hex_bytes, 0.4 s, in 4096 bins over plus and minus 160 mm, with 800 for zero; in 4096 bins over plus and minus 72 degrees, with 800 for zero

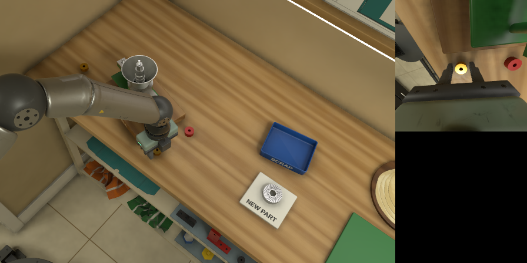R -20 1038 510, 0 100 0, 79 0 61, 40. Base. Camera 1052, 8 87 49, 100 -10 0

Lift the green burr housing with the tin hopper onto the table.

8118095C9800800800A2C800800800
